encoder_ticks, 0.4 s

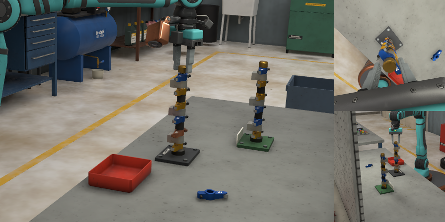R joints -57 4 86 0 90 157, 408 533 293, 0 0 -100, 98 -18 0, 41. Camera 1331 -882 615, -55 79 -26, 81 58 5
1400,2091,3024,2048,3073,3837,41

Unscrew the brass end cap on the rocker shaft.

1400,2091,3025,2048,3074,3911,41
